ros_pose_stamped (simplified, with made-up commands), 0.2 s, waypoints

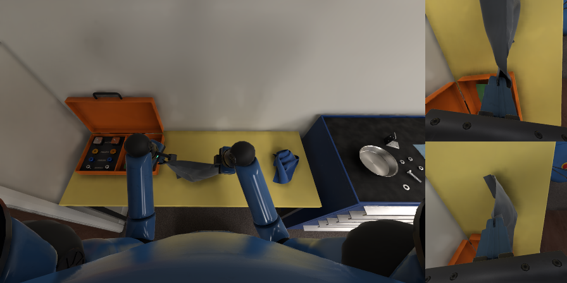R 413 -25 219, 27 28 -92, -96 4 -27, 2. L 443 223 213, 28 -2 -96, -87 41 -27, 3. Base. Head 0 57. Camera 100 0 887, 54 0 -84, 0 -100 0
right_pose: {position: {x: 0.4128, y: -0.0254, z: 0.2194}, orientation: {x: -0.692, y: 0.694, z: 0.005, w: 0.199}}
right_gripper: {position: 0.0020}
left_pose: {position: {x: 0.4434, y: 0.2227, z: 0.2133}, orientation: {x: -0.536, y: 0.832, z: -0.085, w: 0.116}}
left_gripper: {position: 0.0027}
base: {forward: 0.0000, left: 0.0000, turn_left: 0.000}
head: {pan: 0.000, tilt: 1.001}

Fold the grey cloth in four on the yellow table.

right_pose: {position: {x: 0.4145, y: -0.0276, z: 0.2340}, orientation: {x: -0.700, y: 0.680, z: -0.005, w: 0.217}}
right_gripper: {position: 0.0000}
left_pose: {position: {x: 0.4351, y: 0.2258, z: 0.2299}, orientation: {x: -0.590, y: 0.791, z: -0.105, w: 0.124}}
left_gripper: {position: 0.0055}
